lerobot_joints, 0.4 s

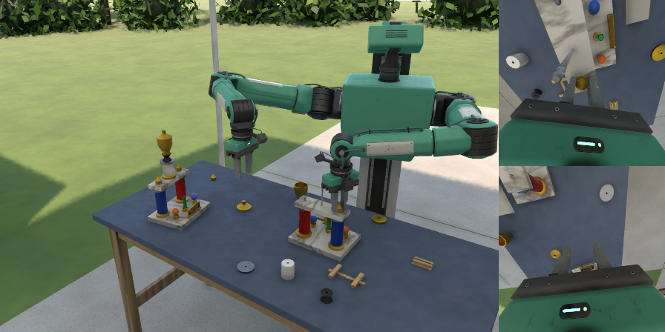R joints 122 64 -115 101 -77 91 -37, 559 -416 273, 0 0 -100, 94 -33 0, 44. L joints 97 4 -97 90 96 -84 -49, 525 -108 173, 0 1 -100, -72 70 0, 24. Torso joints 540. Base. Camera 1739 16 869, -86 -30 -42, -32 95 -3
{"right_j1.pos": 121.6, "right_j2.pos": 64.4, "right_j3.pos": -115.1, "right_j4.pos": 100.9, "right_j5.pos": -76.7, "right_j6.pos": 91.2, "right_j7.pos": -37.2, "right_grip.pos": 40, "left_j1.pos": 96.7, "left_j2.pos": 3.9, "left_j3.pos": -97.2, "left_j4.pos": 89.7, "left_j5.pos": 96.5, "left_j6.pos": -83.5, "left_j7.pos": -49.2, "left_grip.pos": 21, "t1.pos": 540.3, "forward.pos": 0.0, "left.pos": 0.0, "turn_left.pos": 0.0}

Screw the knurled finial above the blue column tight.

{"right_j1.pos": 121.8, "right_j2.pos": 64.4, "right_j3.pos": -115.0, "right_j4.pos": 100.8, "right_j5.pos": -76.5, "right_j6.pos": 91.5, "right_j7.pos": -37.2, "right_grip.pos": 40, "left_j1.pos": 96.4, "left_j2.pos": 3.9, "left_j3.pos": -96.2, "left_j4.pos": 89.8, "left_j5.pos": 96.1, "left_j6.pos": -84.5, "left_j7.pos": -75.6, "left_grip.pos": 35, "t1.pos": 537.4, "forward.pos": 0.0, "left.pos": -0.2, "turn_left.pos": 0.0}
